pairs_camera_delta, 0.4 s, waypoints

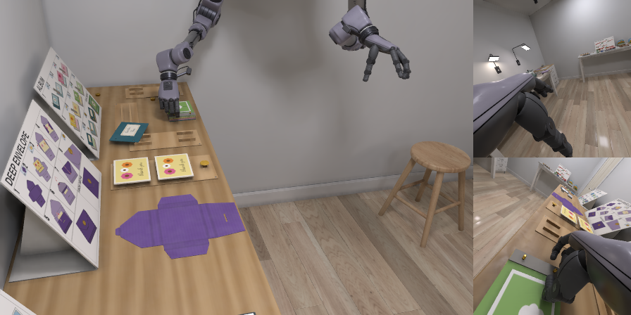R -239 -163 1720, 2 89 46, 11 46 -88, 17, tips 15 24 108, 23 69 110, 5 44 74, -11 40 65, -27 37 59. L 452 -250 1352, -2 100 2, -73 -3 68, 96, tips 15 12 123, 26 -105 124, 5 -106 125, -16 -106 122, -40 -102 103. Base. Camera 752, 3 -86 -50

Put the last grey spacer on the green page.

R: position x=+1 y=-24 z=-13 grip=+2 thumb thumb_x=+0 thumb_y=-1 thumb_z=+1 index index_x=-1 index_y=+0 index_z=+0 middle middle_x=+0 middle_y=+0 middle_z=+0 ring ring_x=+0 ring_y=+0 ring_z=+0 little little_x=+0 little_y=+0 little_z=+0 | L: position x=+0 y=+0 z=+0 | base forward=+0 left=+0 turn_left=+0.0
